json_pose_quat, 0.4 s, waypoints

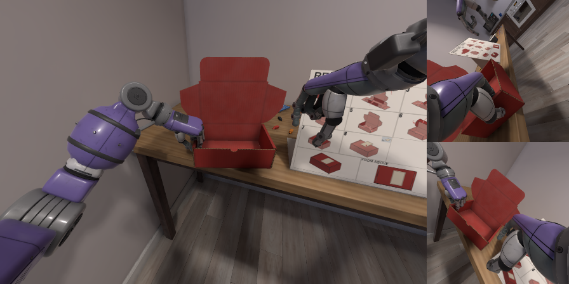R 510 -153 189, 9 3 -100, 95 30 10, 34, tips 16 13 125, 15 80 125, 6 43 74, -10 40 66. L 613 102 50, 29 -14 -95, -5 99 -16, 0, tips 17 -34 123, 16 -53 126, 7 -45 63, -10 -44 55. Base. Head 6 34. Camera 214 8 349, 82 8 -56, 10 -100 0
{"right": {"position": [0.510, -0.153, 0.189], "rotation": [0.030, 0.591, 0.805, 0.038], "gripper": 0.034, "thumb": [0.016, 0.013, 0.125], "index": [0.015, 0.080, 0.125], "middle": [0.006, 0.043, 0.074], "ring": [-0.010, 0.040, 0.066]}, "left": {"position": [0.613, 0.102, 0.050], "rotation": [0.144, -0.038, 0.986, -0.076], "gripper": 0.000, "thumb": [0.017, -0.034, 0.123], "index": [0.016, -0.053, 0.126], "middle": [0.007, -0.045, 0.063], "ring": [-0.010, -0.044, 0.055]}, "base": [0.000, 0.000, 0.000], "head": [0.099, 0.600]}

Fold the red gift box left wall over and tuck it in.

{"right": {"position": [0.441, -0.212, 0.230], "rotation": [0.029, 0.607, 0.793, 0.035], "thumb": [0.015, 0.013, 0.125]}, "left": {"position": [0.633, 0.127, 0.047], "rotation": [0.134, 0.069, 0.985, -0.087], "thumb": [0.019, -0.053, 0.116], "index": [0.021, -0.031, 0.115], "ring": [-0.010, -0.043, 0.056]}}
